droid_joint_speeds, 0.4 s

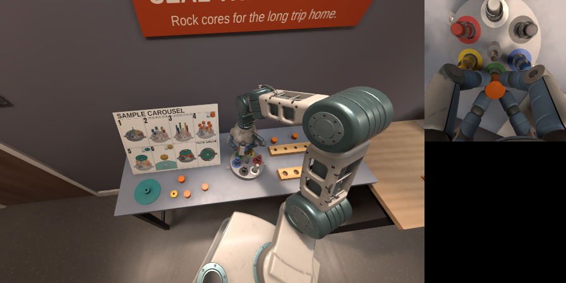R joints -3 -54 16 114 1 54 -56, 410 287 91, -2 -6 -100, -38 92 -5, 23, tips 0 -22 156, 20 0 157, 0 21 157, -21 0 156. Torso joints 553. Base. Head 31 55. Camera 2 200 714, 49 29 -82, 51 -86 0

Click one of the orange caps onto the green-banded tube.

[0.00, 0.00, 0.07, 0.02, 0.00, -0.09, 0.00, 0.95, 0.000, 0.018, -0.012, -0.021, 0.000, -0.022, 0.000, -0.021, -0.020, 0.022, 0.000, -0.020, -0.001, 0.000, 0.000, 0.000, 0.00, 0.00]
